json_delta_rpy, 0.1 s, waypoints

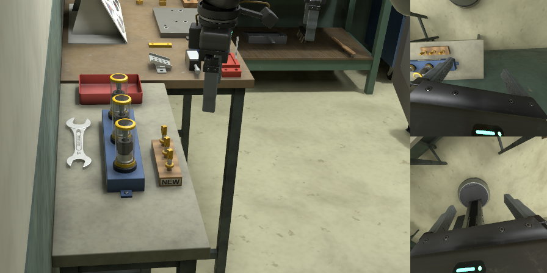R 351 -164 293, 0 0 -100, 0 -100 0, 110. L 543 309 319, 0 0 -100, 0 100 0, 110. Base. Camera 489 1333 786, 5 -88 -48, -99 -10 7

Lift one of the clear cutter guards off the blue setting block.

{"right": {"position": {"x": -0.6, "y": 0.0, "z": 0.2}}, "left": {"position": {"x": -30.5, "y": -28.1, "z": 1.1}}}
